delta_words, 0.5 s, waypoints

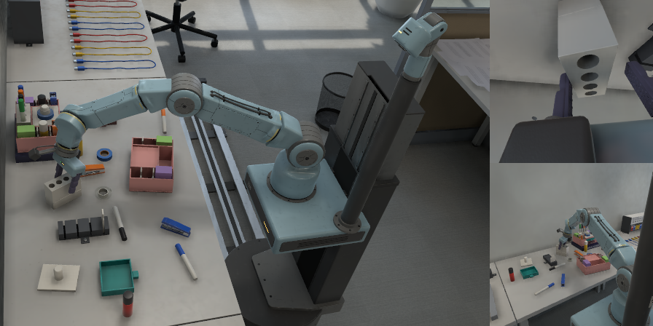R -360 1234 1183, -21 95 -22, 72 0 -69, 61. Base. Camera 1313, 11 67 73, 99 -16 0

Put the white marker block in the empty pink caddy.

R right 0 close 42 B500500500
